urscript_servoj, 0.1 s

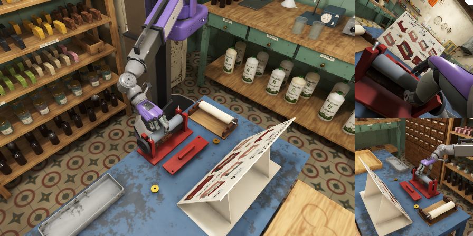R joints 78 76 158 60 -63 -90, 354 -622 104, 34 -6 -94, 92 -17 34, 51, tips 15 15 122, 23 80 123, 6 80 123, -8 31 78, -18 32 70. Torso joints 693. Base. Camera 747 -1151 852, -36 59 -72, 85 53 2
servoj([1.3571, 1.3193, 0.158, 1.0494, -1.1041, -1.5743])
rq_move(117)
set_thumb([0.015, 0.015, 0.122])
set_index([0.023, 0.080, 0.123])
set_middle([0.006, 0.080, 0.123])
set_ring([-0.008, 0.031, 0.078])
set_little([-0.018, 0.032, 0.070])
set_torso([0.693])
set_base([0.000, 0.000, 0.0000])

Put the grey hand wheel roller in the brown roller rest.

servoj([1.3525, 1.3074, 0.161, 1.0518, -1.0931, -1.5826])
set_thumb([0.015, 0.014, 0.122])
set_middle([0.006, 0.081, 0.123])
set_little([-0.018, 0.033, 0.071])
